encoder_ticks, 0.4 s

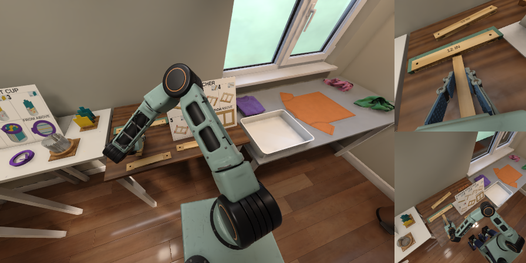R joints -14 62 54 109 -117 74 -49, 501 379 28, 74 0 -68, 0 -100 0, 29. Torso joints 362. Base. Camera -3 123 643, 63 -10 -77, -16 -99 0
1889,2758,2659,3292,715,2888,1488,29,362,0,0,2048

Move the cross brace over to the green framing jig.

1888,2765,2652,3276,710,2877,1480,0,362,0,0,2048
